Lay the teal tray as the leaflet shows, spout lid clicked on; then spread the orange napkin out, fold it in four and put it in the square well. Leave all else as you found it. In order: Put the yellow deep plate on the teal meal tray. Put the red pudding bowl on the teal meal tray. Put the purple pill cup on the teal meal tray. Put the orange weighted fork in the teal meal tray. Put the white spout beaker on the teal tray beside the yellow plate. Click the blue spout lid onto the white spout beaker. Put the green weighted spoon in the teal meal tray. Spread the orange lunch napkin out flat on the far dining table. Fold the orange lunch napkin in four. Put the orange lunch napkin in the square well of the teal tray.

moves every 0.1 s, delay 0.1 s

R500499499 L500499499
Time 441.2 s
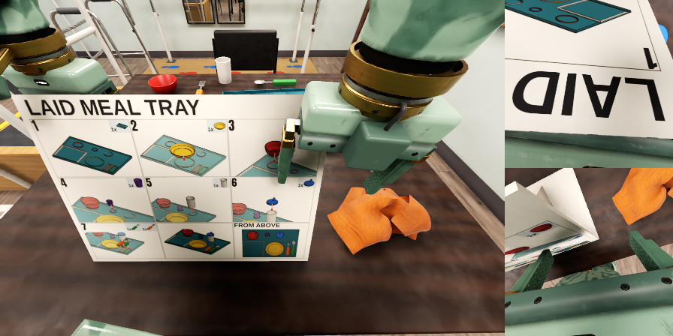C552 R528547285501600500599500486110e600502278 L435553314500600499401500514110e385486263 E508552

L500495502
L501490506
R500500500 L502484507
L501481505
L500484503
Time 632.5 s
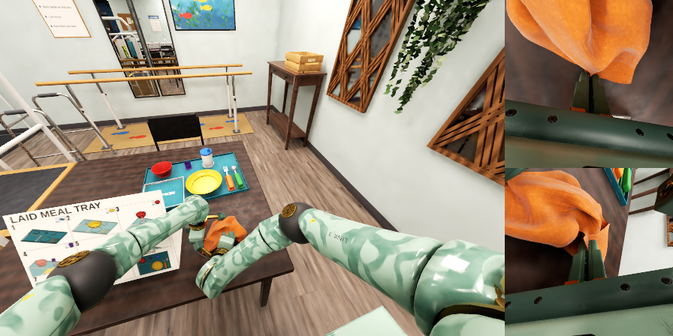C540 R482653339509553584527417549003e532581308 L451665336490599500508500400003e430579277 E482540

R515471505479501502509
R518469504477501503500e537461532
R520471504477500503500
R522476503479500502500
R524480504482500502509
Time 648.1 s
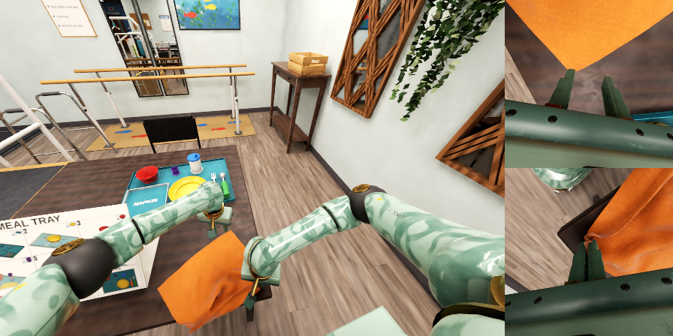C540 R507660296500600500401500516002e572578315 L472649339501600507401500513040e430574280 E482540

R490500492 B504487503
R491500492 B504488503
R492499493 B504489503
R493499494 B503490502
R494500494 B502492502
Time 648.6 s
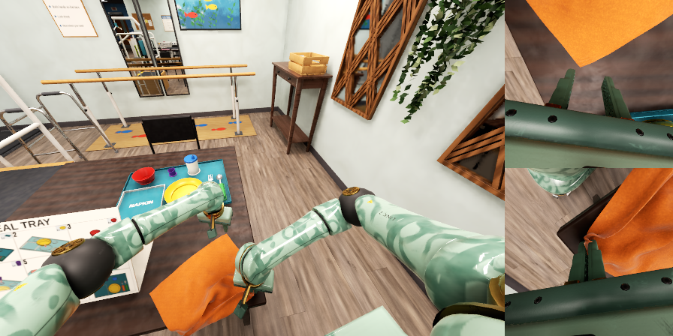C540 R503660293500600500401500517002e567580315 L472649339501600507401500513040e430574280 E482540

R495500495500501500500 B502493502
R495499496 B502494502
R496499497 B502495501
R498500498 B501497500
R499500498 B500498500
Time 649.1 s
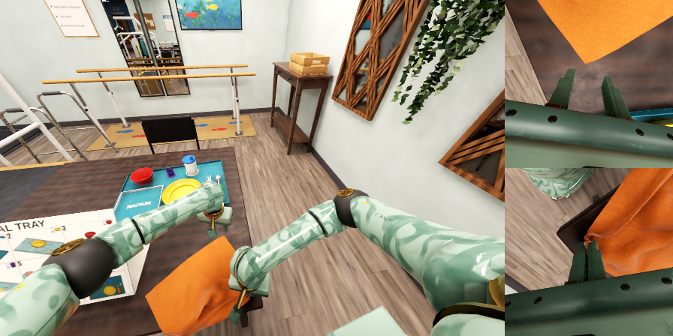C540 R500660291500600499402500518002e564580314 L472649339501600507401500513040e430574279 E482540

hold
hold
hold
L500509498500501500500
L500519496500502500500
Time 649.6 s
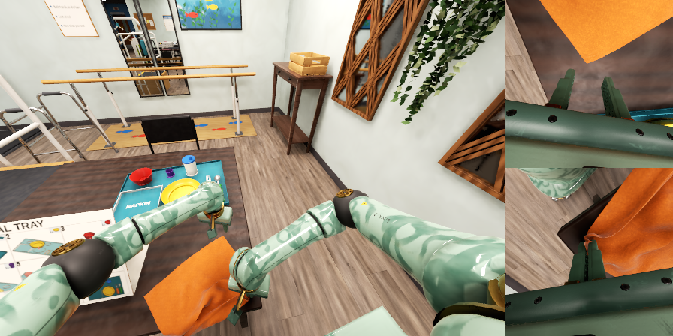C540 R500661290500600499402500518002e564580314 L472649339501600507401500513040e430574279 E482540

L501525494500503500500
L501525495500503500500
L501521496
L500518498
L500515500
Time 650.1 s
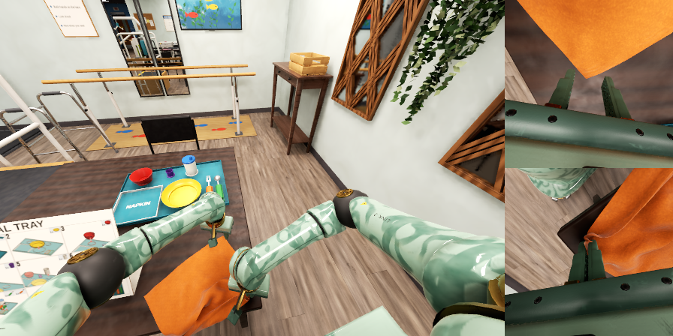C540 R500661290500600500402500518002e564580314 L472660337501600506401500517040e434579277 E482540

L500515500
L500509500
hold
hold
hold
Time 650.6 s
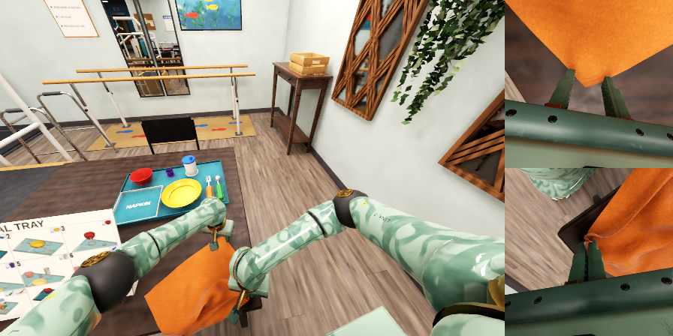C540 R500661290500600500402500518002e564580314 L472665337501600507402500517040e438581277 E482540

L499502499500500500490
L500502500500500500490
L500502500500500500490
L500502501500500500490
L499502501500499500490
L499502501501499500490
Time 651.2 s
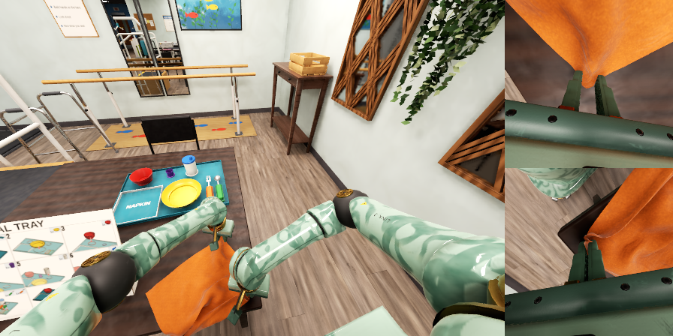C540 R500661290500600500402500518002e564580314 L472665338501600506402500518016e439581277 E482540

L500502501501500500492
L500502501500500500495
hold
hold
hold
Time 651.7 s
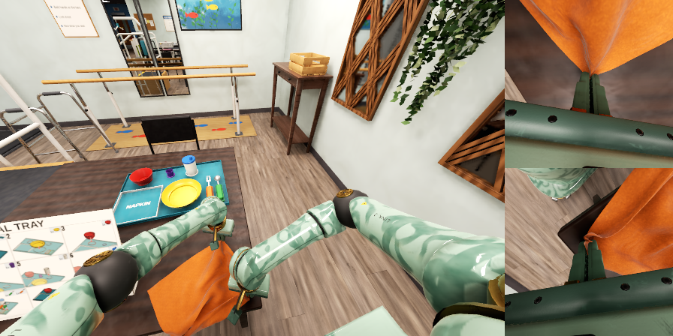C540 R500661291500600500402500518002e564580314 L472665338501600506401500517002e439580277 E482540

R502489502501496498500 L496489500501498498500
R504476503502491496500 L493476500502495497500
R504465505502487494500 L490462501502493495500
R505459505503485493500 L489455500502492494500e460483500
R506456507504484493500 L487450501502492494500
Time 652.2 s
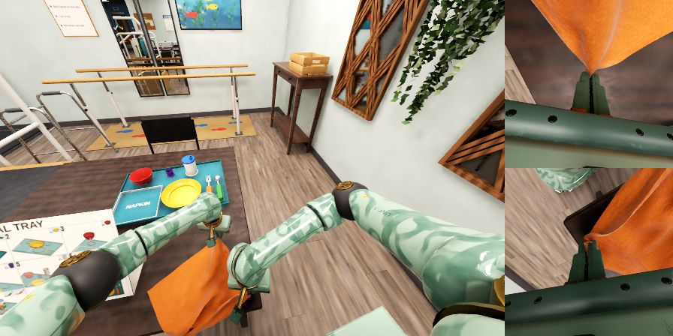C540 R502652291504600502400504507002e563575317 L470657338505600508401504511002e429579276 E482540

R506456509504484493500 L487451501502491494500
R505456512504483493500 L485451502502491494500
R503456515505482493500 L483452502502491494500
R501457520505481493500 L481453504503488494500
R500457525504479494500 L479455506504485495500
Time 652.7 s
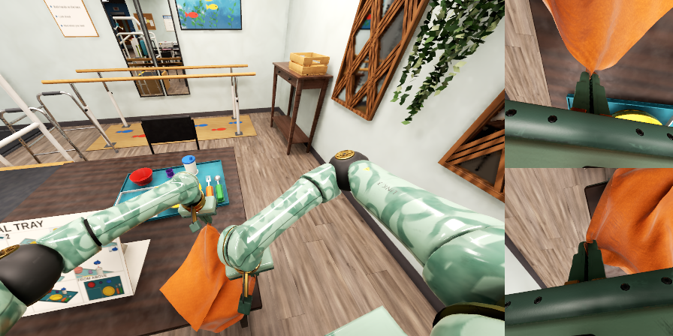C540 R504628298514598514405517475002e557553326 L462629339514598515401515494002e408567274 E482540

R499459530504478494500 L476457507505484496500
R497461533504478494500 L475459507505485496500
R496462534504479494500 L474461508506485496500
R495463534505480495500e508480501 L474463508506485497500
R494464536506479496500e509486500 L474464509506485497500
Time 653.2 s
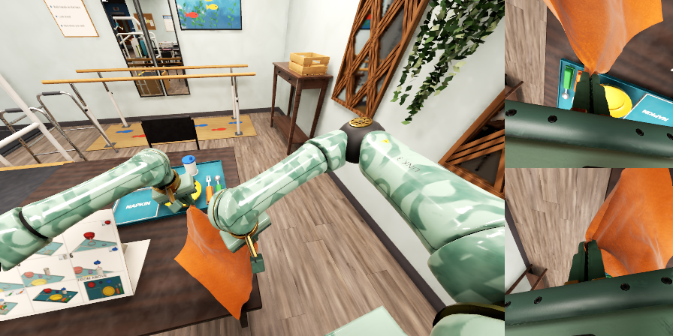C540 R503607314516595527423529443002e560538327 L449608343515595529408524469002e396557269 E482540

R492467538506478496500 L474466510506485498500
R489471541505480497500 L474470512505485498500
R487475542504482498500 L474475512504485499500
R485480543503483499500 L475479514503486499500
R483484544503484499500 L476483515502487500500
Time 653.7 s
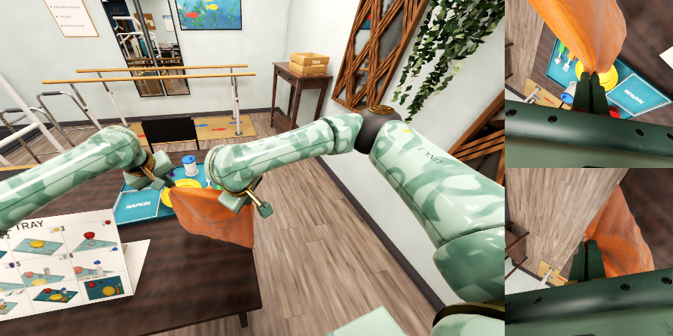C540 R498591335509591540449539423002e564536327 L436593349509591540420531448002e391550267 E482540

R482487545502486499500 L476486515502487500500
R481489545502486499500 L477488515502487500500
R480490545502485500500 L477488515502487501500
R480490544503485500500 L477489515502488501500
R480490545503486500500 L477489515502488501500
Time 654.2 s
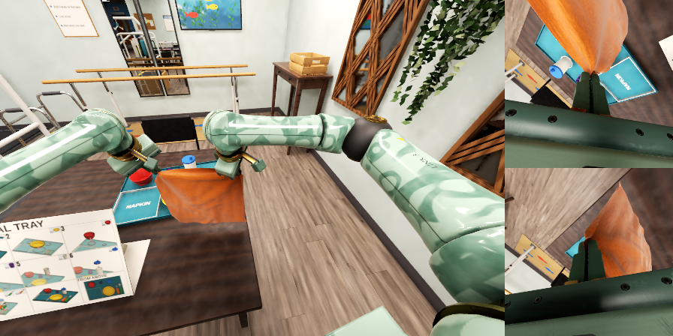C540 R489585356501590543469541414002e561540327 L425586357501590544433533434002e392547269 E482540

R480490543503486500500 L478488514502488500500
R482492538503487500500 L480490513502489500500
R487493531503490500500 L484492510502491501500
R493496518502494500500 L490495505
L496498501500498501500
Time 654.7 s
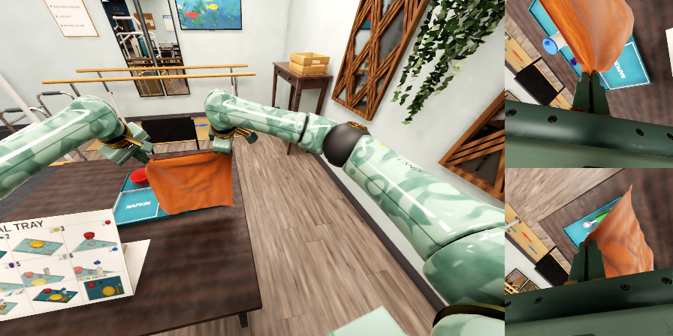C540 R479580378491589545490545411002e551543326 L414581364491588546448535422002e395543271 E482540

hold
hold
R501501500500501500500
hold
hold
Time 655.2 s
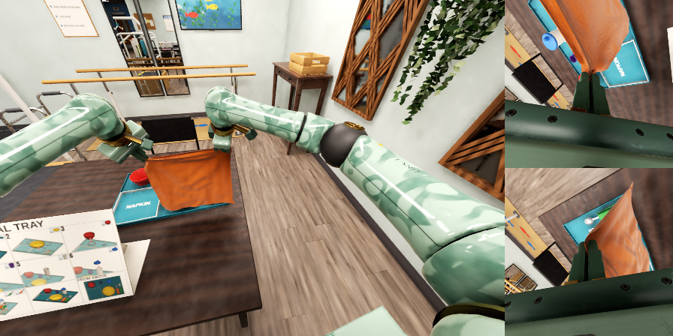C540 R479580378490588546491545411002e551543326 L414581365491588546448535422002e395543272 E482540

R501500499
hold
hold
hold
hold
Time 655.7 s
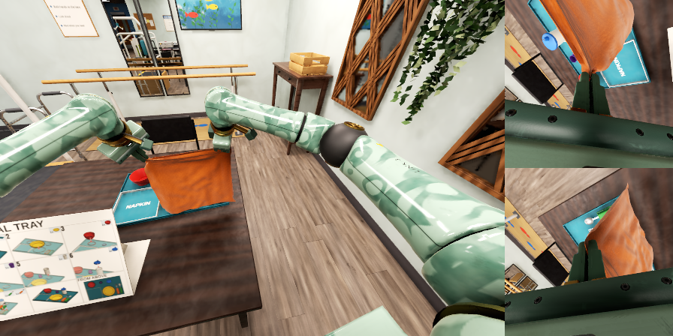C540 R479580378490588546491545411002e551543326 L414581365491588546448535422002e395543272 E482540

hold
hold
hold
hold
hold
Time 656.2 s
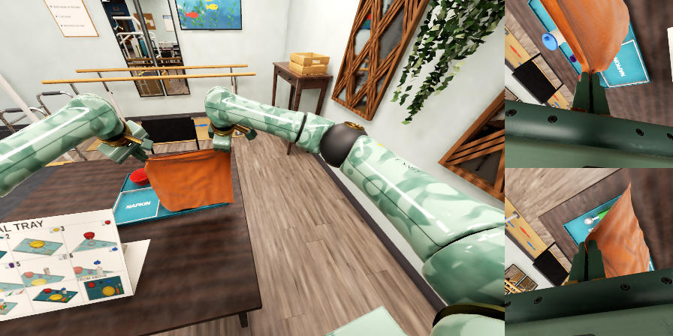C540 R479580378490588546491545411002e551543326 L414581365491588546448535422002e395543272 E482540

hold
hold
hold
hold
hold
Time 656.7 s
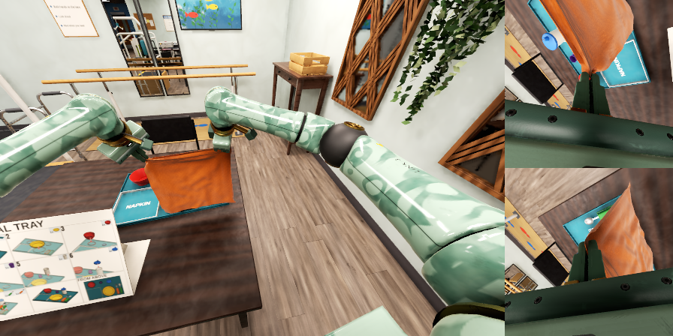C540 R479580378490588546491545411002e551543326 L414581365491588546448535422002e395543272 E482540

hold
hold
hold
hold
hold
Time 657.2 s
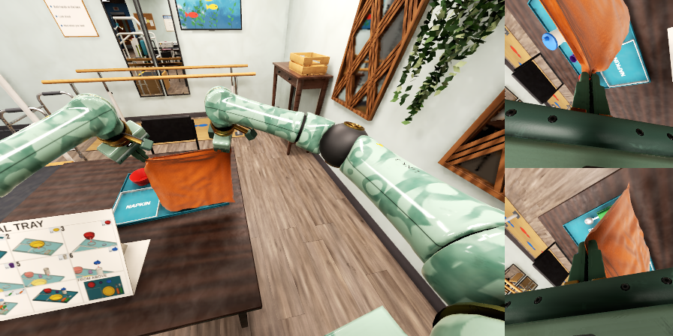C540 R479580378490588546491545411002e551543326 L414581365491588546448535422002e395543272 E482540

hold
hold
hold
hold
hold
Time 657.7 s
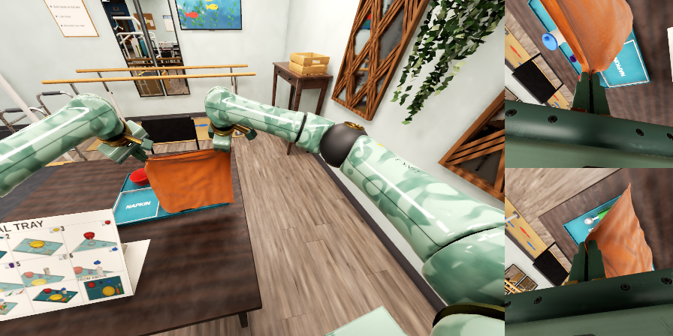C540 R479580378490588546491545411002e551543326 L414581365491588546448535422002e395543272 E482540

R503508489498501500500 L501508488498500500500
R505516479497501499500 L503516478497500500500
R507522471496500498500 L505522470495500500500
R508524468494500498500 L506523468494500499500
R508525466494501499500 L507525467494500499500
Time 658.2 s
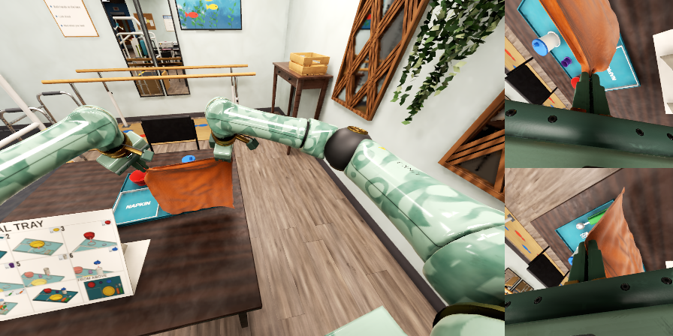C540 R481587368491591541492540409002e555547327 L416589355492591541449531420002e390547267 E482540

R509526466494501499500 L506525466494501499500
R508526466494501498500 L506525465494501499500
R508525466493501498500 L507525465494500499500
R508526466494500498500 L507526465493500500500
R508526466494500498500 L507526466493500500500
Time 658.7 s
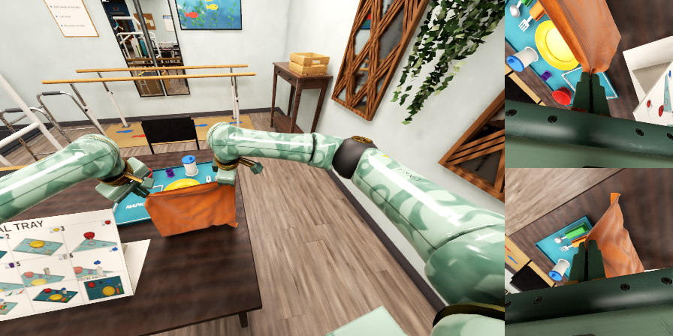C540 R484600351493595532492531405002e560552326 L419601338493595532449524417002e384551259 E482540

R508527466494501498500 L507526466494500499500
R508528465494501498500 L507528466494500499500
R508532463494500499500 L507532464494501499500
R509535462494500499500 L508536462494501499500
R509538461494501498500 L508538461494500499500
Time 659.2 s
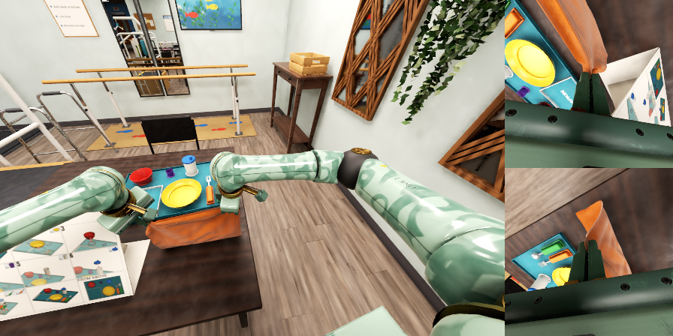C540 R488615334495597522493522403002e563560324 L423616320495597523449517416002e380557251 E482540

R509539460494501498500 L508538461494500499500
R508538460494500499500 L508538462494500499500
R509538461494500499500 L509538462494500499500e498513486
R509538461495501498500 L509538462494501499500e499513487
R508538461495501499500 L509537462494501499500
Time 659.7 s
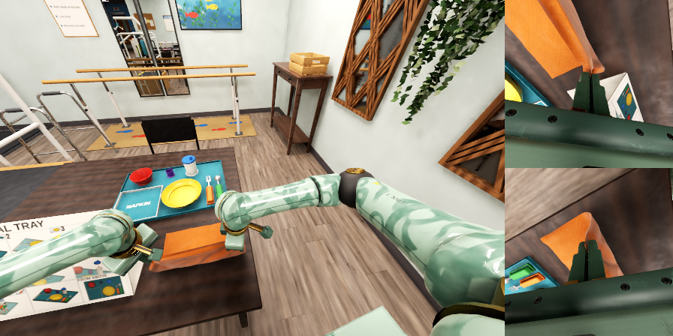C540 R491634315497599513493513401002e564571319 L427636302497599513450510414002e379565244 E482540

R508539460494500499500 L508538460494500499500
R509538460494500499500 L509538461495500499500
R509537460494500499500 L509537462495500499500
R508536461495500499500 L508536464495500499500
R507532466495500499500 L507531468495500499500
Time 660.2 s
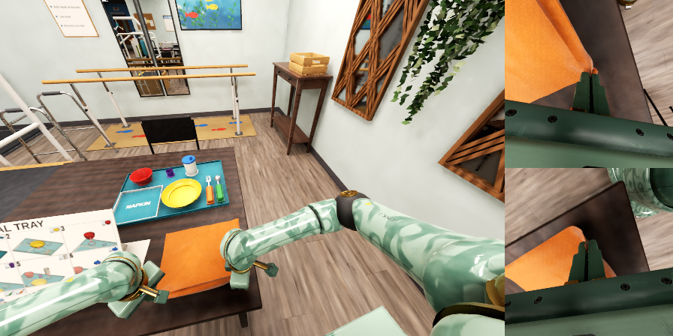C540 R495653296499600504494504400002e565584312 L431655282499600504450503413002e380574237 E482540

R506525472496501499500 L506524475496501499500
R504515484 L504514485
R502506493499500500500 L502506494499500500500
L500500499
hold
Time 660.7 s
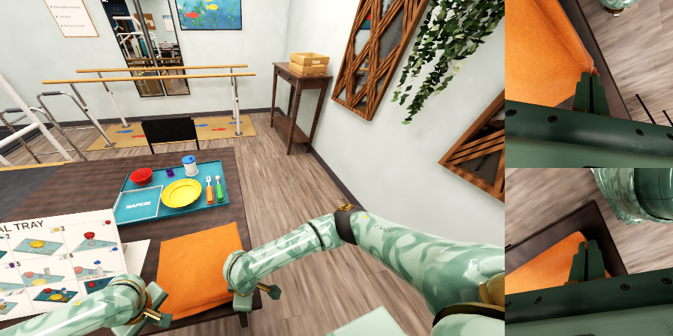C540 R497661289500600500493500400002e565588308 L433662275500600500450500413002e381577234 E482540

hold
hold
hold
R500499499
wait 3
R501500498 L500500498500490500500
R501500496e502504497 L501500497500479500500
R502500495 L501500495500473500500
